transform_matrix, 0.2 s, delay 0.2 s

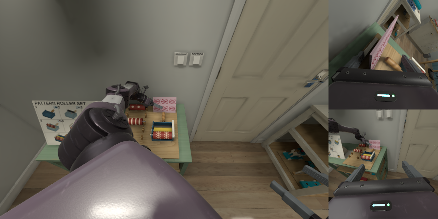R 406 -94 394, 31 85 -42, 94 -35 -2, 110. L 462 579 78, 65 -55 -53, -25 -81 53, 110. Base. Camera 103 63 739, 41 52 -75, 78 -63 0
right matrix: 0.164 0.935 0.313 0.406 0.387 -0.353 0.852 -0.094 0.907 -0.019 -0.420 0.394; gripper: 0.110
left matrix: 0.720 -0.252 0.646 0.462 0.212 -0.807 -0.551 0.579 0.661 0.533 -0.528 0.078; gripper: 0.110
base: 0.000 0.000 0.000

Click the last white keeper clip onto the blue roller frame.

right matrix: 0.163 0.935 0.314 0.406 0.386 -0.353 0.852 -0.094 0.908 -0.018 -0.419 0.393
left matrix: 0.707 -0.250 0.661 0.470 0.194 -0.831 -0.522 0.570 0.680 0.497 -0.539 0.070
